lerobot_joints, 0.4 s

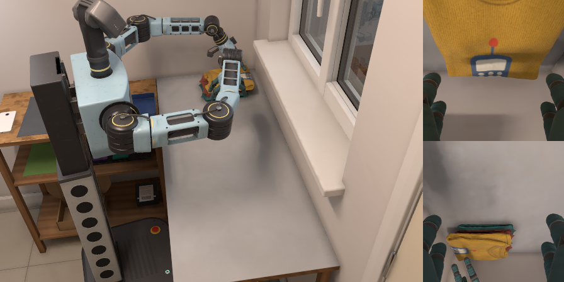R joints 85 8 -79 76 -91 74 76, 511 110 180, 8 42 -91, -98 18 0, 112, tips 18 -66 131, 19 66 131, -19 66 131, -19 -66 131. L joints 85 57 -87 74 -97 58 98, 654 375 137, 50 -8 -86, 17 99 1, 112, tips 19 66 131, 19 -66 131, -19 -66 131, -19 66 131. Torso joints 649. Base. Camera 36 -1211 1119, 22 73 -65, 95 -32 -3
{"right_j1.pos": 85.3, "right_j2.pos": 8.2, "right_j3.pos": -79.4, "right_j4.pos": 75.7, "right_j5.pos": -91.4, "right_j6.pos": 74.0, "right_j7.pos": 76.3, "right_grip.pos": 100, "right_thumb_x.pos": 18.3, "right_thumb_y.pos": -65.6, "right_thumb_z.pos": 130.8, "right_index_x.pos": 18.6, "right_index_y.pos": 66.5, "right_index_z.pos": 130.9, "right_middle_x.pos": -18.6, "right_middle_y.pos": 66.4, "right_middle_z.pos": 131.0, "right_ring_x.pos": -18.6, "right_ring_y.pos": -66.2, "right_ring_z.pos": 131.1, "left_j1.pos": 84.5, "left_j2.pos": 57.2, "left_j3.pos": -86.9, "left_j4.pos": 73.9, "left_j5.pos": -96.9, "left_j6.pos": 57.6, "left_j7.pos": 98.1, "left_grip.pos": 100, "left_thumb_x.pos": 19.0, "left_thumb_y.pos": 66.1, "left_thumb_z.pos": 131.0, "left_index_x.pos": 18.6, "left_index_y.pos": -66.4, "left_index_z.pos": 131.0, "left_middle_x.pos": -18.6, "left_middle_y.pos": -65.7, "left_middle_z.pos": 130.8, "left_ring_x.pos": -18.6, "left_ring_y.pos": 66.1, "left_ring_z.pos": 130.9, "t1.pos": 649.3, "forward.pos": 0.0, "left.pos": 0.0, "turn_left.pos": 0.0}

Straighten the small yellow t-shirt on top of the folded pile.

{"right_j1.pos": 85.3, "right_j2.pos": 8.2, "right_j3.pos": -79.4, "right_j4.pos": 75.7, "right_j5.pos": -91.4, "right_j6.pos": 74.0, "right_j7.pos": 76.3, "right_grip.pos": 100, "right_thumb_x.pos": 18.3, "right_thumb_y.pos": -65.8, "right_thumb_z.pos": 130.7, "right_index_x.pos": 18.6, "right_index_y.pos": 66.4, "right_index_z.pos": 131.0, "right_middle_x.pos": -18.6, "right_middle_y.pos": 66.3, "right_middle_z.pos": 131.0, "right_ring_x.pos": -18.6, "right_ring_y.pos": -66.1, "right_ring_z.pos": 131.2, "left_j1.pos": 87.6, "left_j2.pos": 66.7, "left_j3.pos": -85.9, "left_j4.pos": 86.9, "left_j5.pos": -96.0, "left_j6.pos": 67.3, "left_j7.pos": 101.0, "left_grip.pos": 99, "left_thumb_x.pos": 19.1, "left_thumb_y.pos": 66.1, "left_thumb_z.pos": 131.0, "left_index_x.pos": 18.6, "left_index_y.pos": -65.8, "left_index_z.pos": 131.1, "left_middle_x.pos": -18.6, "left_middle_y.pos": -64.9, "left_middle_z.pos": 131.1, "left_ring_x.pos": -18.6, "left_ring_y.pos": 65.1, "left_ring_z.pos": 131.2, "t1.pos": 649.3, "forward.pos": 0.0, "left.pos": -0.1, "turn_left.pos": 0.0}
